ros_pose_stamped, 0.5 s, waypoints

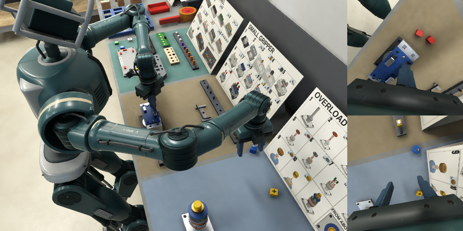R 568 -282 108, 0 -1 -100, 100 0 0, 63. L 309 74 86, 1 0 -100, 84 55 1, 0. Base. Camera 200 -889 938, 14 71 -69, 96 -26 -7
right_pose: {position: {x: 0.5679, y: -0.2823, z: 0.1079}, orientation: {x: 0.707, y: 0.707, z: -0.002, w: 0.003}}
right_gripper: {position: 0.0627}
left_pose: {position: {x: 0.3092, y: 0.0737, z: 0.0861}, orientation: {x: 0.476, y: 0.880, z: 0.001, w: 0.004}}
left_gripper: {position: 0.0000}
base: {forward: 0.0000, left: 0.0000, turn_left: 0.000}

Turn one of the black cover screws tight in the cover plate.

right_pose: {position: {x: 0.5676, y: -0.2822, z: 0.1080}, orientation: {x: 0.707, y: 0.707, z: -0.002, w: 0.003}}
left_pose: {position: {x: 0.3078, y: 0.0740, z: 0.0858}, orientation: {x: 0.468, y: 0.884, z: 0.001, w: 0.001}}
left_gripper: {position: 0.0148}
base: {forward: 0.0000, left: -0.0001, turn_left: 0.000}
